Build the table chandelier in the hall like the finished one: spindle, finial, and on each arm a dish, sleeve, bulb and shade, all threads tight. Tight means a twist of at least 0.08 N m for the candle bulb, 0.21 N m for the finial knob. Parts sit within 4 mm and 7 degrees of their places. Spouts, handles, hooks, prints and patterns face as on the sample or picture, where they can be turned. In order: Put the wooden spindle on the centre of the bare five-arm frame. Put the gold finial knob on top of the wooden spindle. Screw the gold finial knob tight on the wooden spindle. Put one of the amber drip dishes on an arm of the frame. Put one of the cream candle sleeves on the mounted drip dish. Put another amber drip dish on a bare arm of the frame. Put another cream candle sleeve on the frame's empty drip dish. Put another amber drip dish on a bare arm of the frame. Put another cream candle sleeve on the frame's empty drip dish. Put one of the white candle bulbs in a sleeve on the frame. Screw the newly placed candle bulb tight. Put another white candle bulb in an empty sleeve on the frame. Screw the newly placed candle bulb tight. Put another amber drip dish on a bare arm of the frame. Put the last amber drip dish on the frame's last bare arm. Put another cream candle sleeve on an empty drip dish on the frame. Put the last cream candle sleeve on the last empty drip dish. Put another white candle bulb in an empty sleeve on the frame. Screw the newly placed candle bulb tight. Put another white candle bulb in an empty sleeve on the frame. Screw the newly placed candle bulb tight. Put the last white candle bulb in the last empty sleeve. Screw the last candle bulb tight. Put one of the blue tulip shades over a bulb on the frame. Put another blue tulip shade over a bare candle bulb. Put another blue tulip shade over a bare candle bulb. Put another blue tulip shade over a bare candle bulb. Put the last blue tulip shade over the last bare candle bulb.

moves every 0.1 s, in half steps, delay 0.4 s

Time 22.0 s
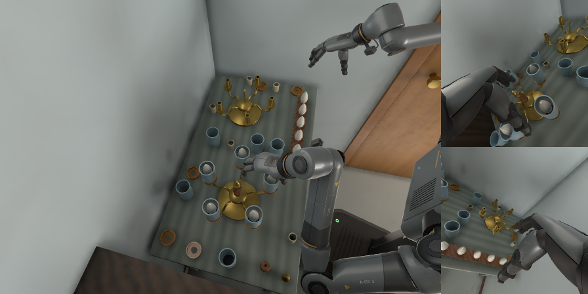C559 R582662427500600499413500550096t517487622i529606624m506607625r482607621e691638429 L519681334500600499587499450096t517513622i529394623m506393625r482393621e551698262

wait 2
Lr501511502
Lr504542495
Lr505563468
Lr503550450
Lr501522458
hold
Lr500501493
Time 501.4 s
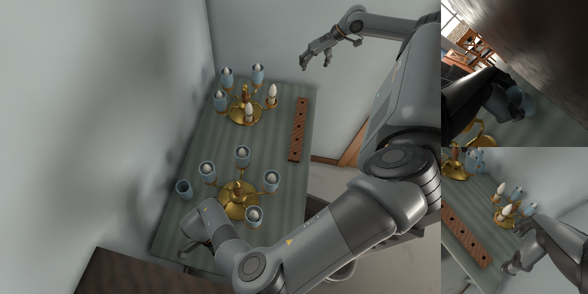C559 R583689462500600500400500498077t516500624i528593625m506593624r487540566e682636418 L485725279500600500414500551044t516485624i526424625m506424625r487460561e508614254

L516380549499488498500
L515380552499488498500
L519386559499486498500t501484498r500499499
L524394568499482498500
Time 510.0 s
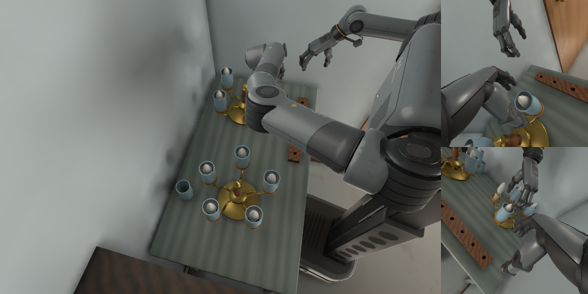C559 R583689462500600500400500498077t516500624i528593625m506593624r487540566e682636418 L531688438499600500440500420076t517500624i528407625m506407625r487460567e510608338

L411498407500480500500e467476408
L411502407498480501500e477484413
L409502408498478499500e485490413
L409504408499478498500e492488415
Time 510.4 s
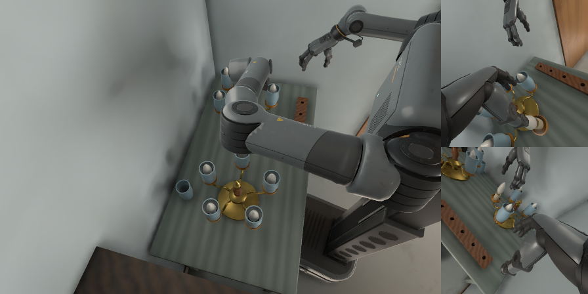C559 R583689462500600500400500498077t516500624i528593625m506593624r487540566e682636418 L512687418500600501454500411076t517500624i528407625m506407625r487460567e498601317

L408504406500480500500
L408502406498480501500
L409502408498478501500e506500427
L409502408500478500500e508500435
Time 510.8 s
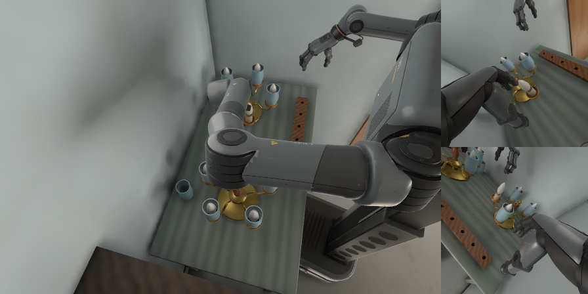C559 R583690462500600500400500498077t516500624i528593625m506593624r487540566e682636418 L495688400500600500467500406076t517500624i528407625m506407625r487460567e495597298

L411508409500480500500e510504443
L412518413500480500500e509514454
L418542418498482501500e507526467
L427570428498484501500e506544484
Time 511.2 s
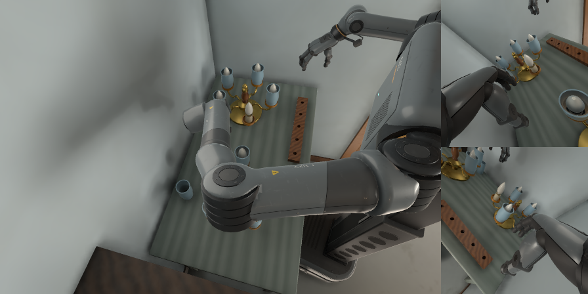C559 R583689462500600500400500498077t516500624i528593625m506593624r487540566e682636418 L474688379500600500483500402076t517500624i528407625m506407625r487460567e496597281

L435590434500484500500e504558499
L438594439500484500500
L445588447500488500500
L459580460501490502500
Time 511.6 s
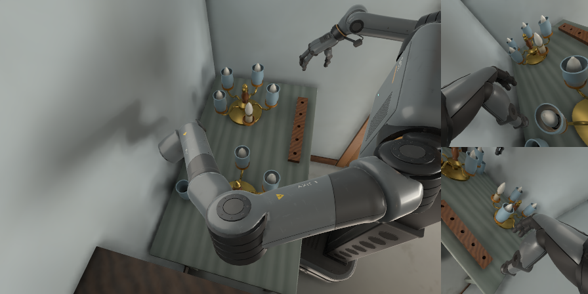C559 R583689462500600500400500498077t516500624i528593625m506593624r487540566e682636418 L456695359500600500497500400076t517500624i528407625m506407625r487460567e498604274

L474560474
L488538487499496502500
L496520495498498501500
L499510498
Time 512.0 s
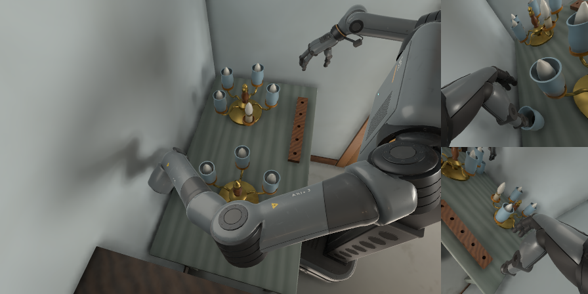C559 R583689462500600500400500498077t516500624i528593625m506593624r487540566e682636418 L443717346500600500508500400076t517500624i528407625m506407625r487460567e499619276

L500504500
hold
hold
hold
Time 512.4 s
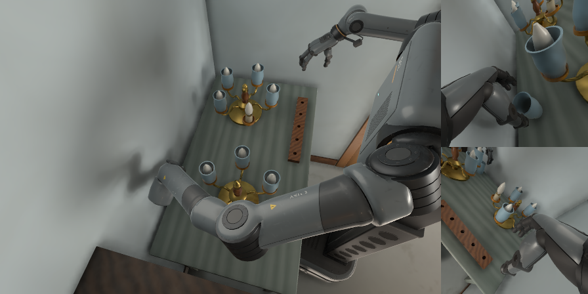C559 R583689462500600500400500498077t516500624i528593625m506593624r487540566e682636418 L441722344500600500510500400076t517500624i528407625m506407625r487460567e500624279

L502518499
L502536499
L502538499
L499530498
L500520500
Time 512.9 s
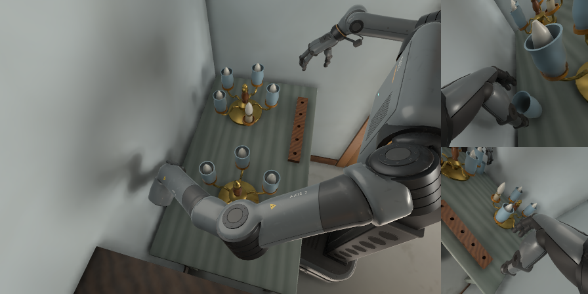C559 R583689462500600500400500498077t516500624i528593625m506593624r487540566e682636418 L441723344500600500510500400076t517500624i528407625m506407625r487460567e500625280

L500510500
L500504500
hold
hold
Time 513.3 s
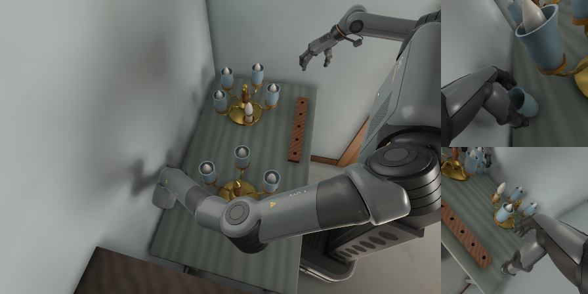C559 R583689462500600500400500498077t516500624i528593625m506593624r487540566e682636418 L441731344500600500510500400076t517500624i528407625m506407625r487460567e502630283

hold
Lt500495500i500505500m500505500
Lt500489500i499510500m500511500
Lt500488500i499511500m500512500
Lt500489500i499511500m500512500
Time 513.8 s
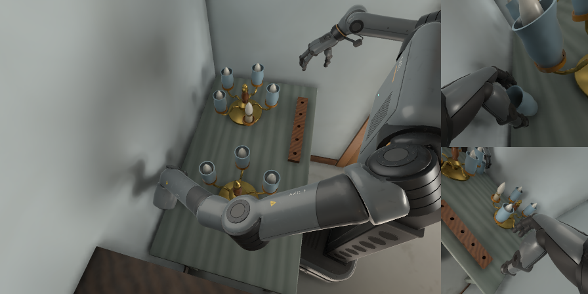C559 R583689462500600500400500498077t516500624i528593625m506593624r487540566e682636418 L441732344500600500510500400076t517500624i528407625m506408625r487460567e502631284

Lt500490500i499511500m500511500
Lt500491500i500505500m500506500
Lt500499499i500501499m500501499
Lt501493499i500503499m500503498r500500498
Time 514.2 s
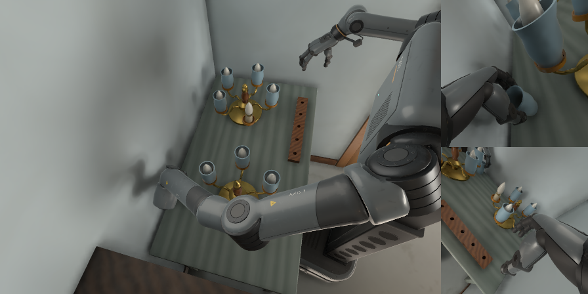C559 R583689462500600500400500498077t516500624i528593625m506593624r487540566e682636418 L441732344500600500510500400048t517487624i526421625m506422625r487460567e502631284

Lt501487498i500507499m500506498r500500497
Lt501485498m500507498r500500497
L500486500t501484498i499509499m500509498r500500497e493484492
L502460501t501484498r500500497e486464475
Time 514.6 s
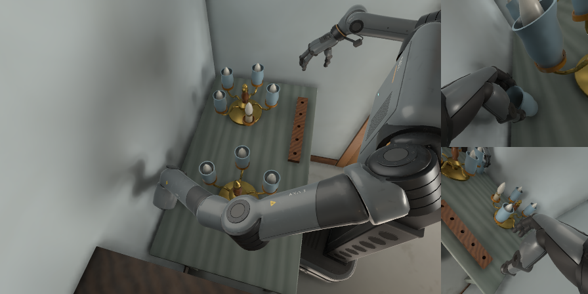C559 R583689462500600500400500498077t516500624i528593625m506593624r487540566e682636418 L441732343500600500510500400046t517486623i526423624m506424624r487460566e502631284

L503428503500502500500r500500497e486442460
L509398508500504500500r500500497e487422454
L514380511500506500500e491412455
L517374514500506500500r500499497e495412462
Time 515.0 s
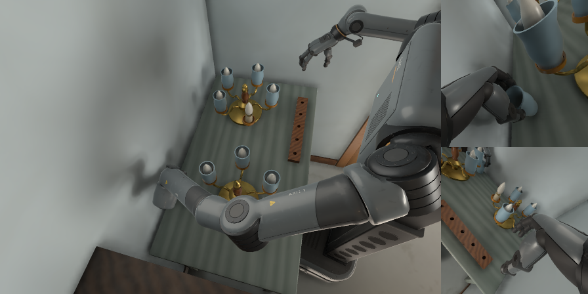C559 R583689462500600500400500498077t516500624i528593625m506593624r487540566e682636418 L441728344500600500510500400045t517485623i526423625m506425624r487459562e501627281

L518374518499506498500e501420468
L518376520499508498500e504432472
L525384530502512499500r500499499e505444482
L540398545500516500500e503452495
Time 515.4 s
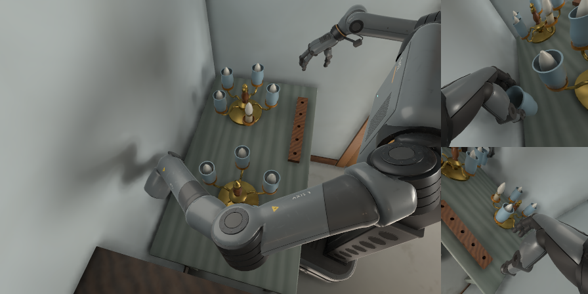C559 R583689462500600500400500498077t516500624i528593625m506593624r487540566e682636418 L444703346499600500506500400045t517486623i526424625m506425624r487459559e499609272

L558420564499524498500e499466511
L573448581499530498500e490484530
L583474591500534500500e486494544
L583488592500534500500e485498554
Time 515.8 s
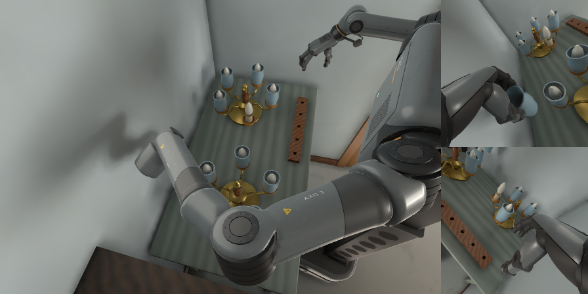C559 R583689462500600500400500498077t516500624i528593625m506593624r487540566e682636418 L450678353499600500498500400045t517486623i526424625m506425624r487458557e500596267

L583494592499534498500
L586492594500536500500
L586492594502536499500e490510574
L585492592502534499500e493508583
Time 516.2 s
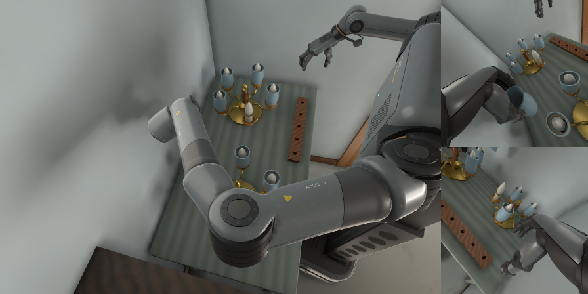C559 R583689462500600500400500498077t516500624i528593625m506593624r487540566e682636418 L467671372499600500473500404045t517486623i526424625m506425624r486458557e497593276

L586494594500534500500e499512590
L586494594500534500500e506518592
L583492591500534500500e512516599
L581494587500532500500e520514598
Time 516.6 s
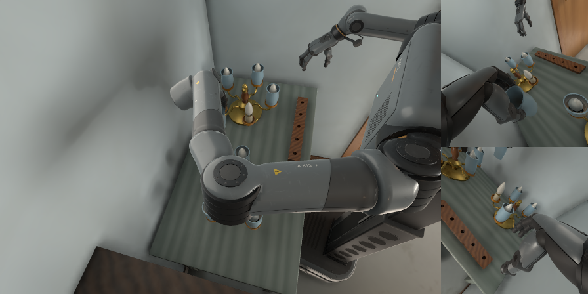C559 R583689462500600500400500498077t516500624i528593625m506593624r487540566e682636418 L488669395500600500446500416045t517486623i526424625m506425624r486458557e495595293

L569504572502528499500e524518583
L546518549502520499500
L524528526500510500500
L510524512
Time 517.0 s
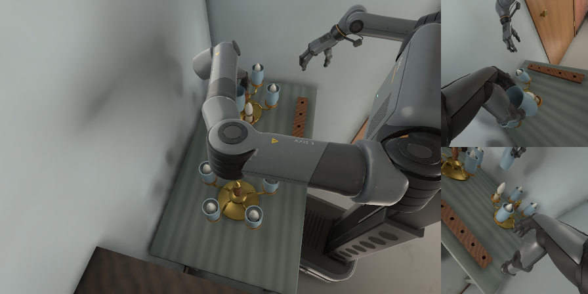C559 R583689462500600500400500498077t516500624i528593625m506593624r487540566e682636418 L504668413500600499428500430045t517486623i526424625m506425624r486458557e497599315

L502516501
L502510499502500499500
L500506500
hold
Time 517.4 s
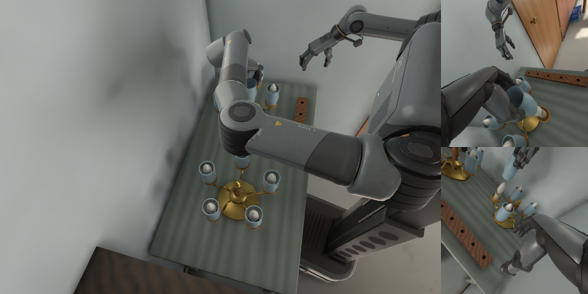C559 R583690462500600500400500498077t516500624i528593625m506593624r487540566e682636418 L510673421500600499422500438045t517486623i526424625m506425624r486458557e501603324

L500498500501500502500
hold
hold
L500520500498500501500
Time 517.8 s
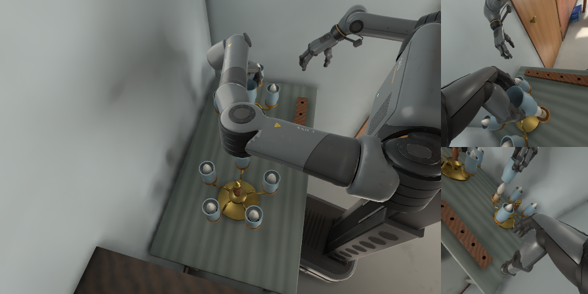C559 R583689462500600500400500498077t516500624i528593625m506593624r487540566e682636418 L510675421500600500422500438045t517486623i526424625m506425624r486458557e501605324

L501542502
L501556504498500499500e511528518
L501564502e513530515
L500566500e513534515
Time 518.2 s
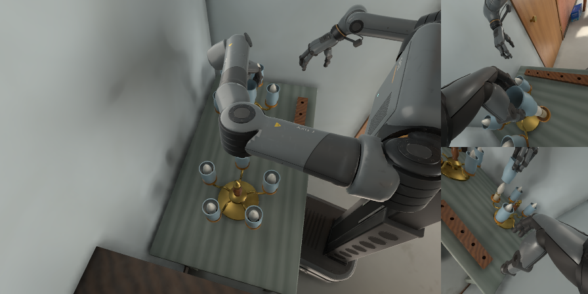C559 R583689462500600500400500498077t516500624i528593625m506593624r487540566e682636418 L511678421499600499421499438045t517486623i526424625m506425624r486458557e501605325

L499566498
L500558500
L500548500
L500532500
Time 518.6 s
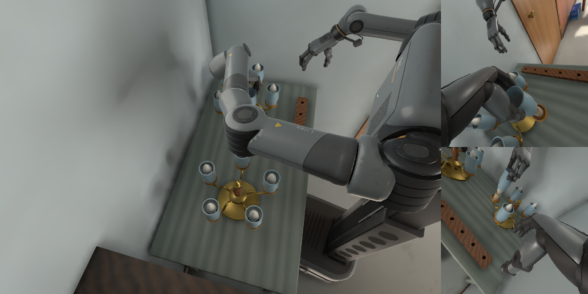C559 R583689462500600500400500498077t516500624i528593625m506593624r487540566e682636418 L511690422500600498421499438045t517486623i526424625m506425624r486458557e504612328

L500518500
L500510500
L500506500
hold
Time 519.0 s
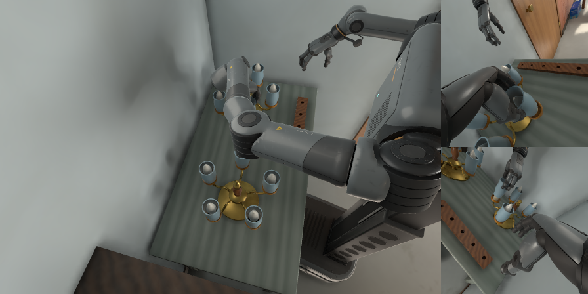C559 R583689462500600500400500498077t516500624i528593625m506593624r487540566e682636418 L511701422500600498421499438045t517486623i526424625m506425624r486458557e507619331

hold
hold
L501502498
L501506498
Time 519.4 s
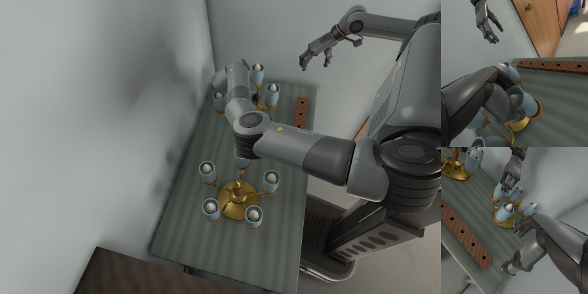C559 R583689462500600500400500498077t516500624i528593625m506593624r487540566e682636418 L511703422500600499421499438045t517486623i526424625m506425624r486458557e508620331

L501514498
L502520499
L500518500
L498510501
L500504500
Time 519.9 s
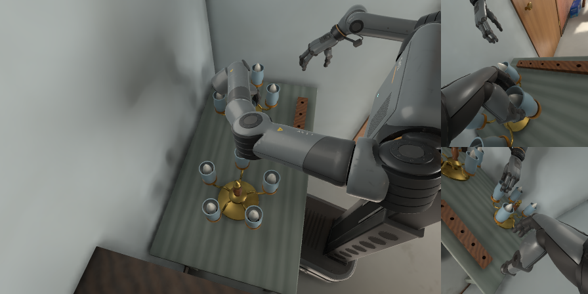C559 R583689462500600500400500498077t516500624i528593625m506593624r487540566e682636418 L511705421500600499421499438045t517486623i526424625m506425624r486458557e508621331

hold
hold
Lt502483498m500508499
Lt502487498i500506499m500506499
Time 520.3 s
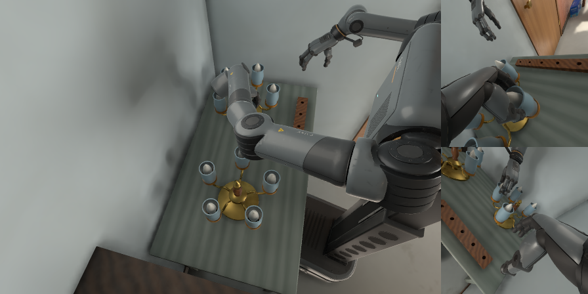C559 R583689462500600500400500498077t516500624i528593625m506593624r487540566e682636418 L511707422500600498421499438045t517486623i526424625m506425624r486458557e509623332

Lt501496500i500502500m500502500
Lt500501500i500499500m500500499
Lt499501500i500499500m500499500
Lt499501500i500498500m500498500
Lt500502500i500498500m500497500
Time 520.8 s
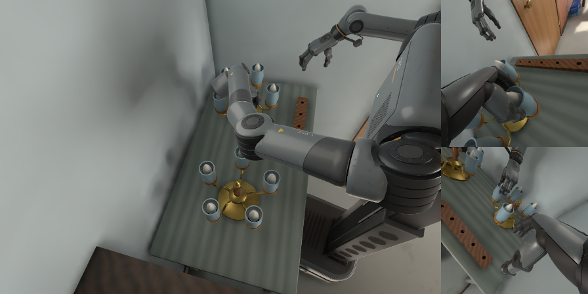C559 R583689462500600500400500498077t516500624i528593625m506593624r487540566e682636418 L511707421500600499421499438046t517486623i526423625m506424625r486458557e509623332

Lt500505500i501494500m500493500r500501501
Lt500510500i501489500m500488500r500501505
Lt500513500i501485500m500485500r500502506
Lt500516500i502484500m500483500r500501506
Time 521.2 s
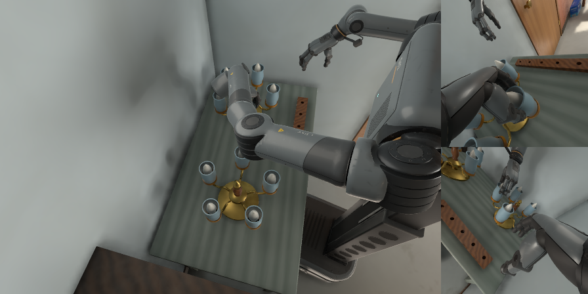C559 R583689462500600500400500498077t516500624i528593625m506593624r487540566e682636418 L511707421500600499421499438050t517488624i526421625m506422625r486458557e509623332

Lt500516498i502484499m500483500r500501505
hold
Lr500500502
hold
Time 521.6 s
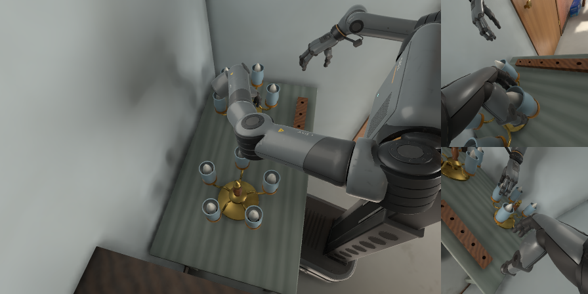C559 R583689462500600500400500498077t516500624i528593625m506593624r487540566e682636418 L511707421500600499421499438076t517500624i528407625m506408625r487460562e509623332

L500496500
L500472500e489476491
L503444495e476460482
L510426483e465450466
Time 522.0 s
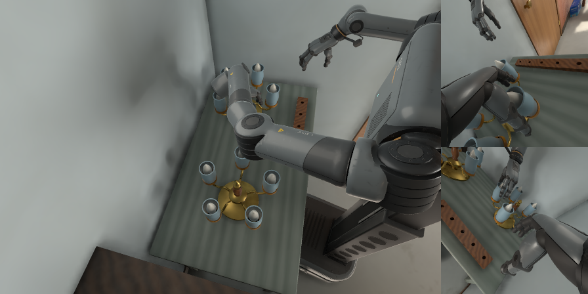C559 R583689462500600500400500498077t516500624i528593625m506593624r487540566e682636418 L511707421500600499421499438096t517513622i529394623m506394625r487460566e509623332

L519422465502500499500e459444445
L535430436e455438424
L550442408
L552454406
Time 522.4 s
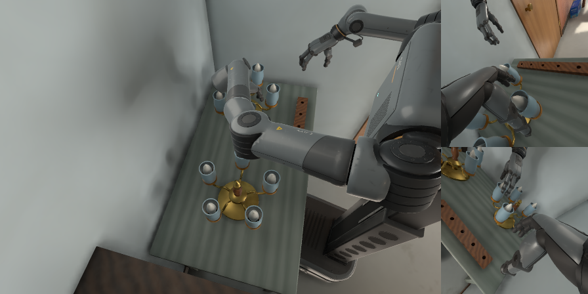C559 R583690462500600500400500498077t516500624i528593625m506593624r487540566e682636418 L512694419500600499422499438096t517513622i529394623m506394625r487460566e504615328

L544464423
L531478449
L517488474e498480478
L509494489
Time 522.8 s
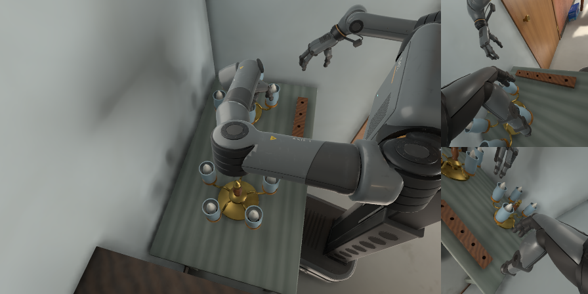C559 R583689462500600500400500498077t516500624i528593625m506593624r487540566e682636418 L522682401499600500422500438096t517513622i529394623m506394625r487460566e496602309

L505496494
hold
hold
hold
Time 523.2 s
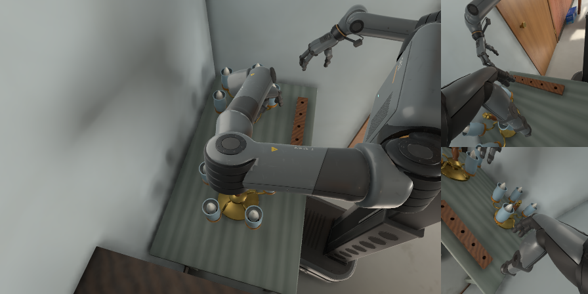C559 R583689462500600500400500498077t516500624i528593625m506593624r487540566e682635418 L526679396500600500422500438096t517513622i529394623m506394625r487460566e495597302

hold
hold
hold
hold
